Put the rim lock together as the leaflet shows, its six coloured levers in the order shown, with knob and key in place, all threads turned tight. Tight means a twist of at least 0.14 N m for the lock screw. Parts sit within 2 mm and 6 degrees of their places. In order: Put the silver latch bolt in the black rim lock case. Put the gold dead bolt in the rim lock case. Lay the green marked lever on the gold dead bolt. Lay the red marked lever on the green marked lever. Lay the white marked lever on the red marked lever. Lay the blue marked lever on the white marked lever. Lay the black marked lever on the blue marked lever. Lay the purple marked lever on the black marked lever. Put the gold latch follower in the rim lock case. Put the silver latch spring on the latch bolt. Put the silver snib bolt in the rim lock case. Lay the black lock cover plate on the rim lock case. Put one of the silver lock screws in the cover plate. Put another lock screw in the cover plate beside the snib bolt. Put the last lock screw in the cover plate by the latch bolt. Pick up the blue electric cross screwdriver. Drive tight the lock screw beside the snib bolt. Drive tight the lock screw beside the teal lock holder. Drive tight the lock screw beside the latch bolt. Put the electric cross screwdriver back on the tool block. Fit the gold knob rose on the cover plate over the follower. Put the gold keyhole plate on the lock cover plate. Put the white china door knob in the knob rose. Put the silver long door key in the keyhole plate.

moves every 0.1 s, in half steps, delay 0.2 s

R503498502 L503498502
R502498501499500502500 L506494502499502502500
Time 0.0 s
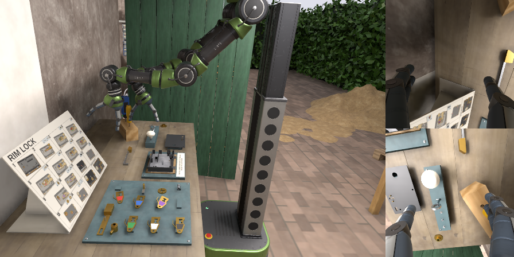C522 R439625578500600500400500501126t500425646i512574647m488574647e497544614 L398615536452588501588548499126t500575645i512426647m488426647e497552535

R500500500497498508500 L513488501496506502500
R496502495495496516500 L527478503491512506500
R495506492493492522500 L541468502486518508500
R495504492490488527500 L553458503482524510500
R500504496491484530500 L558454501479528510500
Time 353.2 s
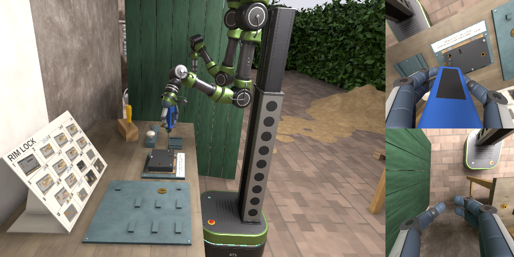C522 R505581739501600500508500400016t500483646i512516647m488516646e558582683 L478609528500600500456500410035t500526644i512474646m488474646e565583566

L516488413500506500500
L521494390500508500500
L523496379501508503500
L524500382501508503500
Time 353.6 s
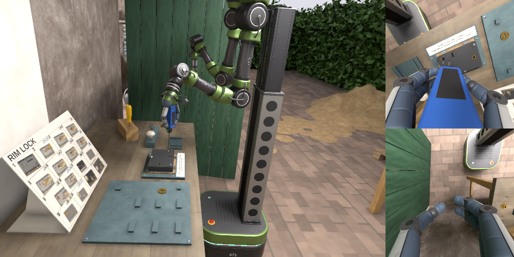C522 R505581739501600500508500400016t500483646i512516647m488516646e558582683 L480607516500600501453501412035t500526644i512474646m488474646e562583564

L522504393499506502500
L516512420
L511516450497504501500
L507518478
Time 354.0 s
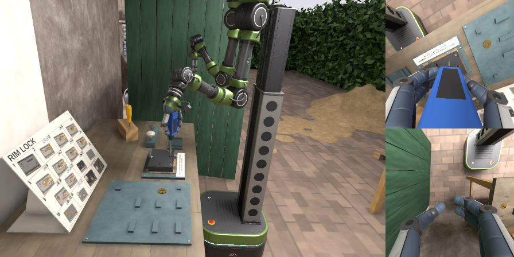C522 R505581738501600500508500400016t500483646i512516647m488516646e558582683 L484608497499600501450501414035t500526644i512474646m488474646e558582560

L504514493
L503508499
hold
hold
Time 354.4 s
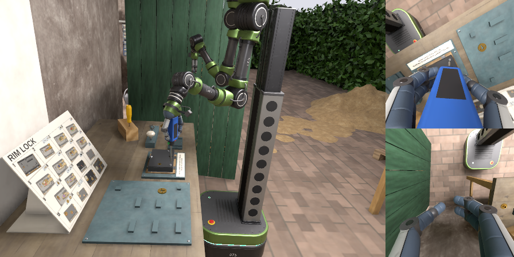C522 R505581738501600500508500400016t500483646i512516647m488516646e558582683 L484611494499600500449500414035t500526644i512474646m488474646e558582560

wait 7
L502498501
L502502501
L503504499
L503508499
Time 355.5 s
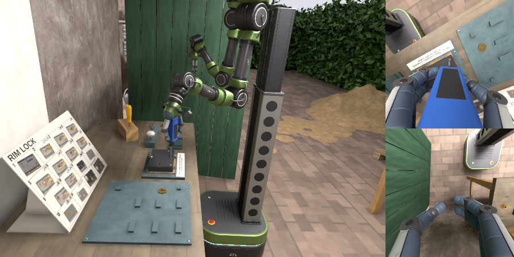C522 R505581738501600500508500400016t500483646i512516647m488516646e558582683 L484612494499600500449500414035t500526644i512474646m488474646e558582560

L503508499
L502510501
L502508501
L502510501
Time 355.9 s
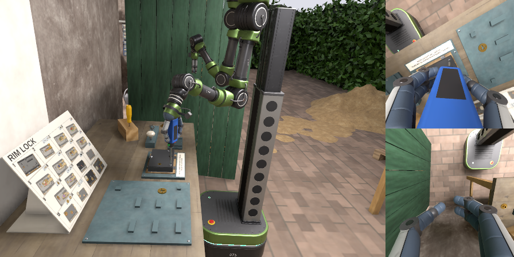C522 R505581738501600500508500400016t500483646i512516647m488516646e558582683 L484613494499600500449500414035t500526644i512473646m488474646e559582560

hold
hold
hold
hold
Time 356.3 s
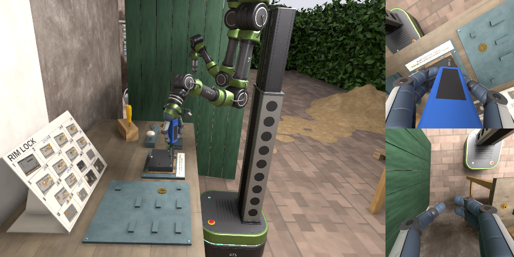C522 R506581739501600500508500400016t500483646i512516647m488516646e558582683 L484613494499600500449499414035t500526644i512473646m488474646e558582560

hold
hold
L504508500502500501500
hold
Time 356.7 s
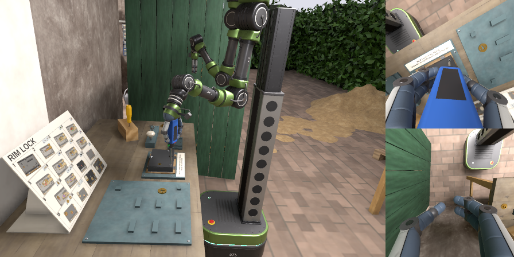C522 R505581739501600500508500400016t500483646i512516647m488516646e558582683 L484614494499600500449500414035t500526644i512473646m488474646e558582560

hold
L502510501
L502512501
L502514501
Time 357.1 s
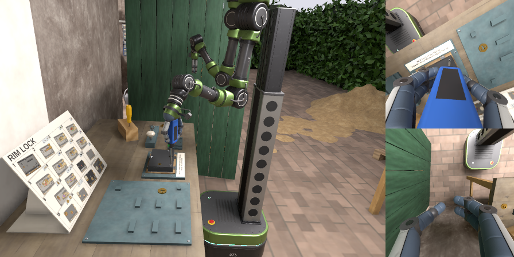C522 R505581739501600500508500400016t500483646i512516647m488516646e558582683 L484614494499600500449500414035t500526644i512473646m488474646e559582560

L502516501
hold
hold
L503516499
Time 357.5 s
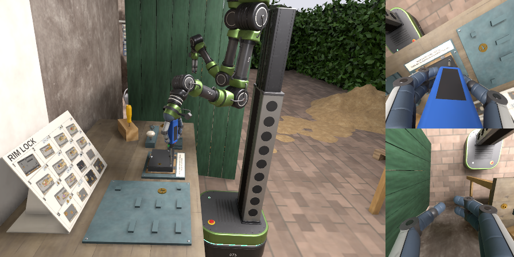C522 R506581739501600500508500400016t500483646i512516647m488516646e558582683 L484614494499600500449499414035t500526644i512473646m488474646e558582560

hold
hold
L502516501
hold
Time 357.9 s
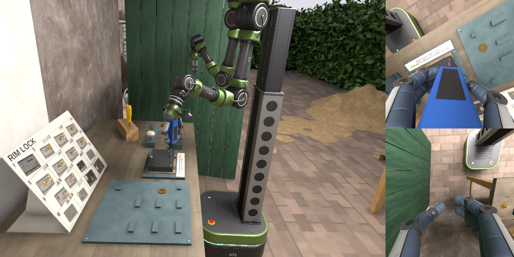C522 R506581739501600500508500400016t500483646i512516647m488516646e558582683 L484614494499600500449499414035t500526644i512473646m488474646e558582560

hold
hold
L502516501
hold
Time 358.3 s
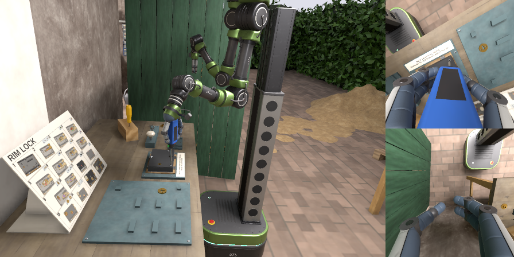C522 R506581739501600500508500400016t500483646i512516647m488516646e558582683 L484614494499600500449499414035t500526644i512473646m488474646e559582560

hold
L503516499
hold
hold
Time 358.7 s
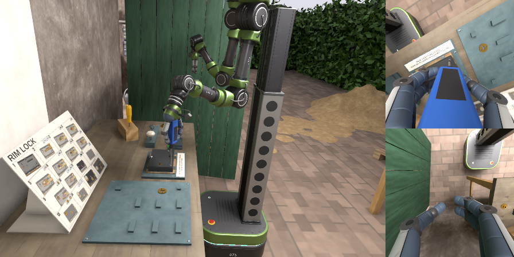C522 R506581739501600500508500400016t500483646i512516647m488516646e558582683 L484614494499600500449499414035t500526644i512473646m488474646e559582560

L502516501
hold
hold
hold
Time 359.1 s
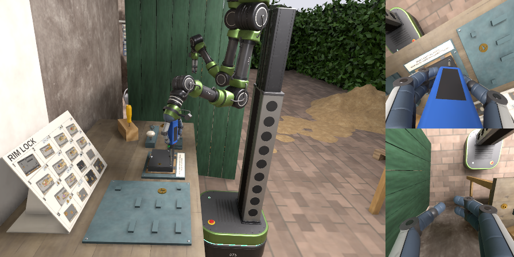C522 R506581739501600500508500400016t500483646i512516647m488516646e558582683 L484615494499600500449499414035t500526644i512473646m488474646e559582560

L502516501
hold
hold
hold
